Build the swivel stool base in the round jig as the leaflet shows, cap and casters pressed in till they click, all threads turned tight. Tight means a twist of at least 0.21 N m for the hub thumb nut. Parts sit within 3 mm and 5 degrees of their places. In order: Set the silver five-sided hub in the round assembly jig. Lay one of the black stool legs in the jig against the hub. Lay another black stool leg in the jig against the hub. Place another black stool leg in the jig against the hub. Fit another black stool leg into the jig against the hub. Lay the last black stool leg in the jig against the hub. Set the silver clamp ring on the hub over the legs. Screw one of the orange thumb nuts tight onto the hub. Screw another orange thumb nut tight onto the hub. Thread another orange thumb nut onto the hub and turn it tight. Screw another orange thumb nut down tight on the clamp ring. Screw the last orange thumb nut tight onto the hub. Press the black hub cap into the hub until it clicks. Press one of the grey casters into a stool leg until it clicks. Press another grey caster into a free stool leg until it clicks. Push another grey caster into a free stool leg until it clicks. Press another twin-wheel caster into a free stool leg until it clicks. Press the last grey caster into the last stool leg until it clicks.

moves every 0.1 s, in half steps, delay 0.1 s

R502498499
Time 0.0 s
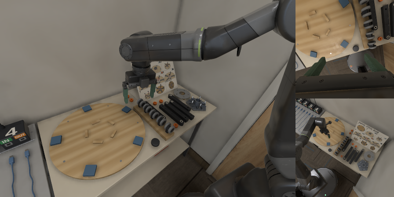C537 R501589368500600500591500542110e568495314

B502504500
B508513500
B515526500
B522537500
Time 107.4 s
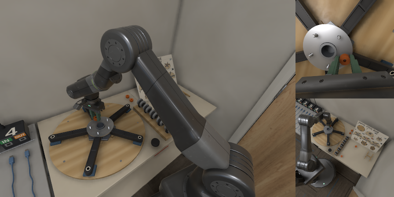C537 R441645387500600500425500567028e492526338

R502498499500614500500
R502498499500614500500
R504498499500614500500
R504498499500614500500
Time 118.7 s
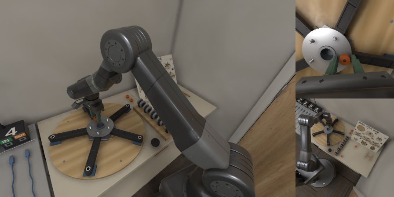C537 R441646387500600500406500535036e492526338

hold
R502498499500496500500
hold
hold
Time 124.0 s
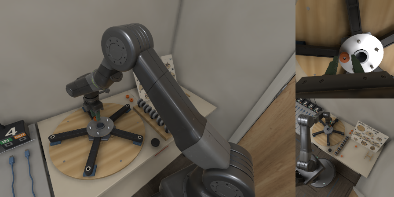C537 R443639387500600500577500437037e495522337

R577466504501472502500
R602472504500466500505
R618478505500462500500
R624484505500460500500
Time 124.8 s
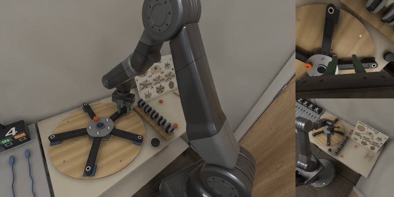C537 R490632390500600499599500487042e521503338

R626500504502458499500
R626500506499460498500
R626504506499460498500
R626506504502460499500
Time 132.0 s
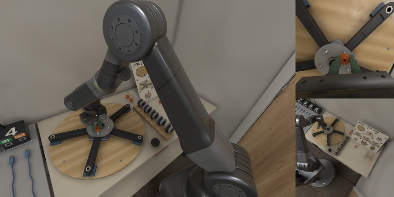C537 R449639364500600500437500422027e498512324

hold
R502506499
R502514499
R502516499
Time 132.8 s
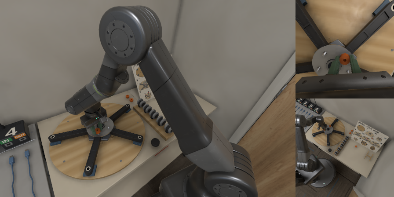C537 R449644364500600500432500427027e496515325

R502500499500588500500
R502500499501606502500
R502500499501610502500
R502500499500610500500
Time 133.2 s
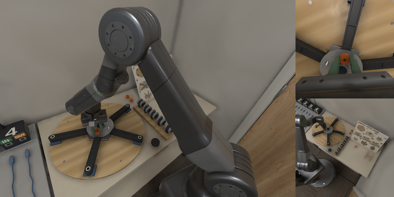C537 R449645364500600500400500497027e496515326

R502500499500610500500
R502500499501610502500
R502500499500610500500
R502500499500610500500
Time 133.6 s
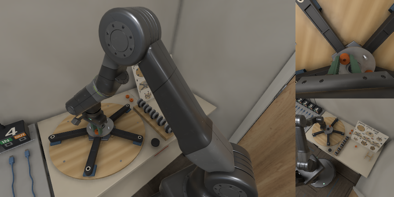C537 R449645364500600500423500564027e496515326

R502500499501610502500
R502500499501610502500
R502500499500610500500
R502500499500610500500
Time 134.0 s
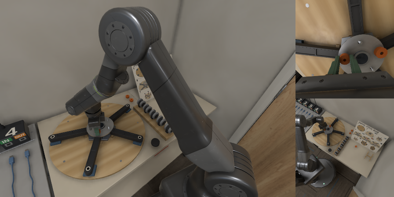C537 R449645364500600500495500600027e496515326

R502500499501610502500
R502500499501610502500
R502500499500610500500
R502500499500610500500
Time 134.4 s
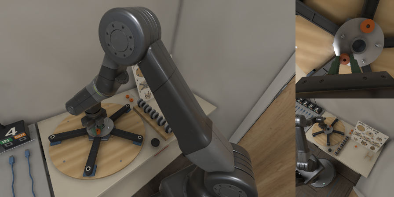C537 R449645364500600500570500571027e496515326

R502500499501610502500
R502500499500610500500
R502500499500610500500
R502500499502610499500
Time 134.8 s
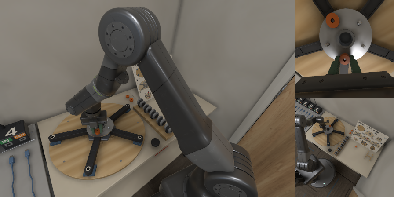C537 R449645364500600500599500486027e496515326

R502500499500610500500
R502500499500610500500
R502500499500610500500
R502500499500610500500
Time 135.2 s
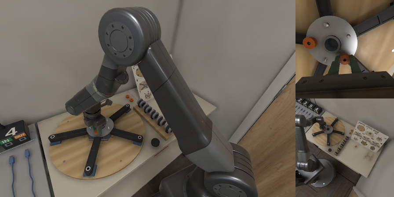C537 R449645364500600500565500424027e496515326

R502500499500610500500
R502500499500610500500
R502500499500602500500
R502500499500564500500
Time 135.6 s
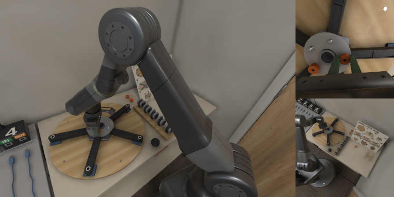C537 R449645364500600500490500400027e495515326

R502500499500524500500
hold
hold
R502500499500498500510
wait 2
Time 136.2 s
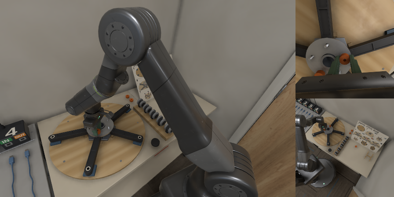C537 R449645364500600500480500402027e495515326

hold
hold
hold
R504498499500492500500
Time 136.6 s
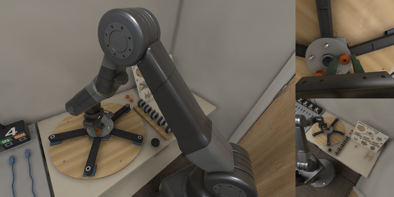C537 R449645364500600500481500402037e495515326

R504498499500452500500
R501498497500410500500
R501498497500390500500
R502498499500386500500
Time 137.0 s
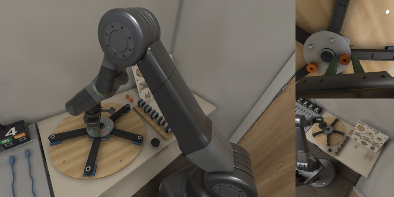C537 R449645363500600500535500406037e495515325

R504498499500386500500
R504498499500388500500
R502498499500388500500
R502498499500386500500
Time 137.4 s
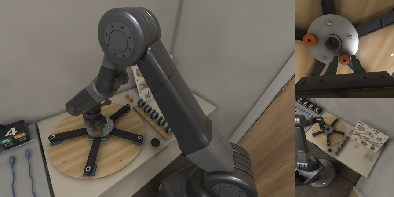C537 R449645363500600500597500475037e495515325

R504498499500386500500
R504498499500386500500
R502498499500386500500
R502498499500386500500
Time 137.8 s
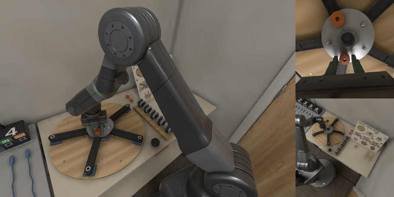C537 R449645363500600500588500548037e495515325

R502500499500386500500
R504498499500386500500
R504498499500388500500
R502498499500388500500
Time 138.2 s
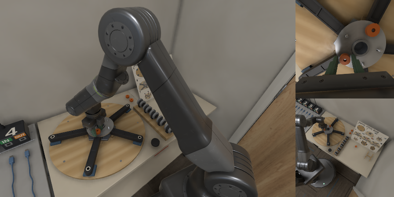C537 R450645363500600500521500598037e496515325

R502498499500386500500
R502498499500386500500
R502498499500386500500
R502498499500386500500
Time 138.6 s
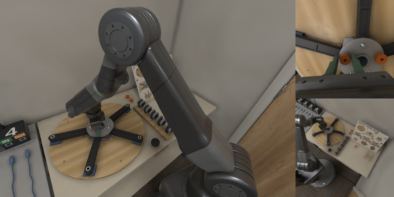C537 R449645363500600500440500580037e495515326

R502498499500386500500
R500498500501394502478
R500498500501434502500
hold
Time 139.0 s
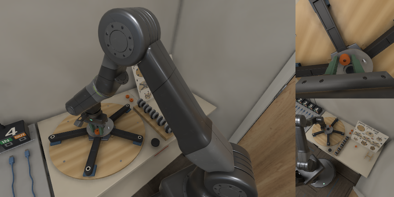C537 R449645364500600500402500521037e495515326

R504498499502496499500
hold
R502498499500500500500
R502498499500508500500
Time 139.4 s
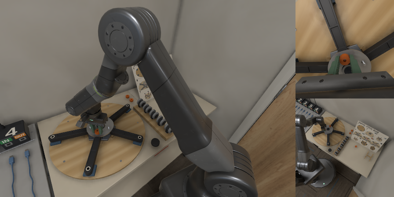C537 R449645364500600500402500520027e495515325

R502500499500548500500
R502500499500592500500
R502500499500610500500
R502500499500612500500
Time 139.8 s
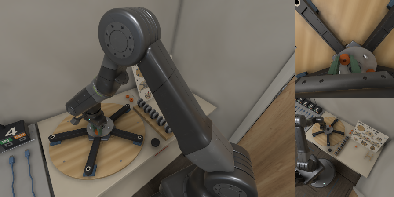C537 R449645364500600500435500576027e495515325

R504500499500614500500
R504500499500614500500
R504500499500614500500
R504500499500614500500
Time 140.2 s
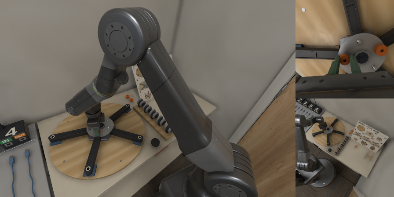C537 R449645364500600500515500599027e495515325

R504500499500614500500
R504500499500614500500
R504500499500614500500
R504500499500614500500
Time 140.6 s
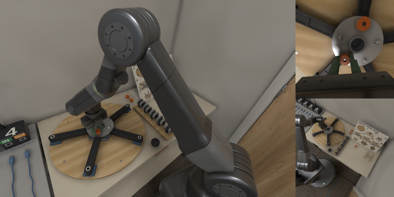C537 R449645364500600500579500562027e495515326

R504500499500614500500
R504500499500614500500
R501500497500614500500
R501500497500614500500
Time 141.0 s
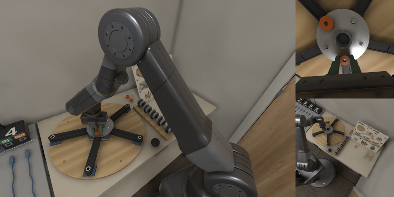C537 R449645364500600500598500481027e495515326

R501500497500614500500
R502500499500614500500
R502500499500614500500
R502500499500614500500
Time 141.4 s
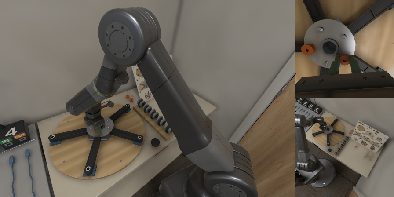C537 R449645364500600500540500408027e495515326

R502500499500614500500
R502500499500606500510
R502500499500566500500
R502500499500524500500
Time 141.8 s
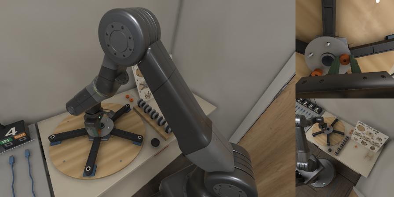C537 R449645364500600500480500402037e495515326

hold
R502496499500492500500
R502496499500452500500
R502498499500410500500
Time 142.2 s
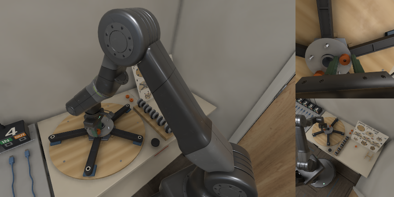C537 R449645364500600500504500400037e495516326

R502498499500392500500
R502498499500388500500
R502498499500388500500
R501498497500388500500
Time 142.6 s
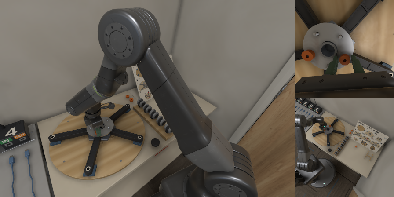C537 R449645364501600500570500428037e495516326

R501498497500388500500
R502498499500388500500
R504498501500388500500
R504498499500388500500
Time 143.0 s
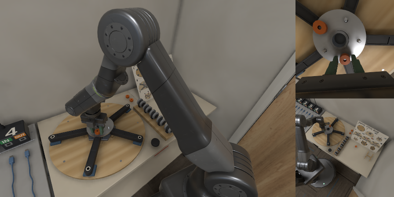C537 R449645364500600500599500515037e495515325

R502498499500388500500
R502498499500388500500
R502500499500388500500
R502498499500388500500
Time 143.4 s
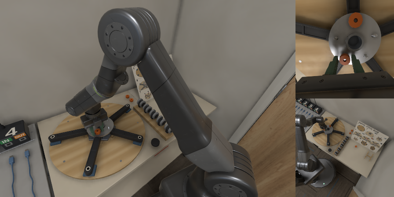C537 R449645364500600500554500584037e495515325

R502498499500388500500
R502498499500388500500
R502498499500388500500
R504498499500388500500
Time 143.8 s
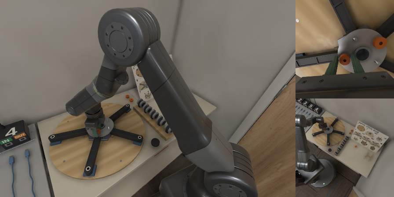C537 R449645364500600500483500599037e495515326

R504498499500388500500
R502498499500388500500
R502498499500388500500
R502498499500388500500
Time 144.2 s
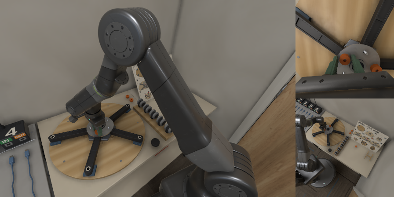C537 R449645364500600500415500553037e495515326

R502498499500388500500
R502498499500388500500
R502500499500388500500
R502500499501396502478
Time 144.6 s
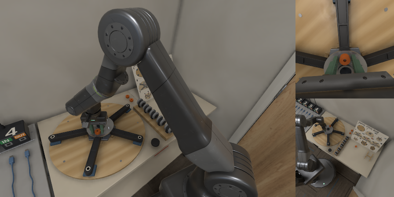C537 R449645364501600500404501472037e495516326

R502498499501434502500
R502496499500476500500
hold
hold
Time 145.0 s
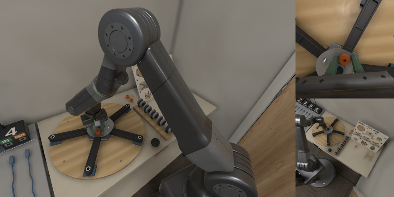C537 R449645364500600500416500445027e495516326

hold
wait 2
R504500499500548500500
R504500499500594500500
R502500499500610500500
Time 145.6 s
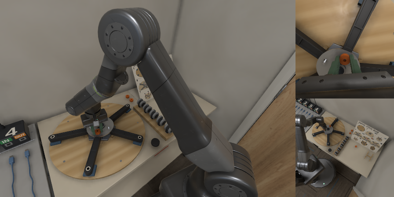C537 R449645364500600500406500467027e495516326

R502500499500612500500
R502500499500612500500
R502500499500612500500
R502500499500612500500
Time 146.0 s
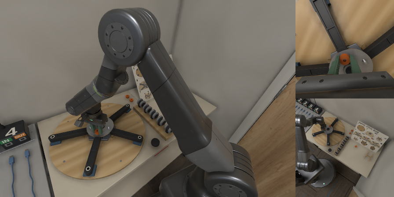C537 R449645364500600500418500557027e495516326

R502500499500612500500
R502500499500612500500
R502500499500612500500
R502500499500612500500
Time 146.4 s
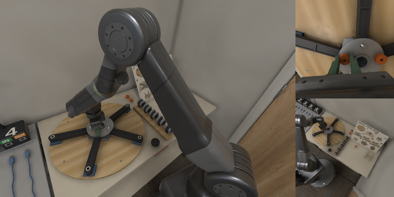C537 R449645364500600500478500597027e495516326

R502500499500612500500
R502500499500612500500
R502500499500614500500
R502500499500614500500
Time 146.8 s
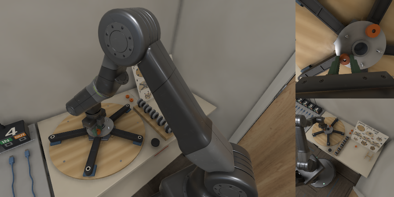C537 R449645364500600500567500575027e495516326

R502500499500612500500
R502500499500612500500
R502500499500612500500
R502500499500612500500
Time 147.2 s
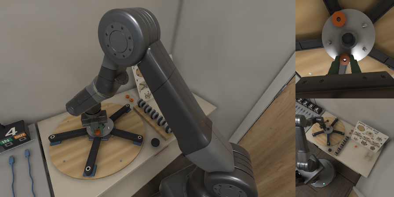C537 R449645364500600500600500500027e495516326

R502500499500612500500
R502500499500612500500
R502500499500612500500
R502500499500612500500
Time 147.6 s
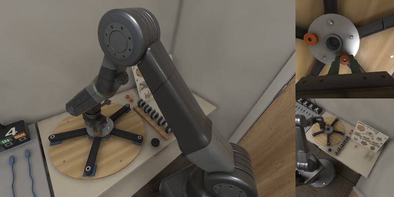C537 R449645364500600500574500432027e495516326

R502500499500612500500
R502500499500612500500
R504500499500604500510
R504500499500566500500
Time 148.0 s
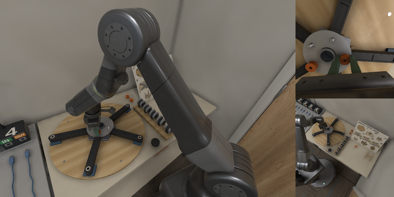C537 R449645364500600500490500400027e495516326

R504500499500524500500
hold
R502498499
hold
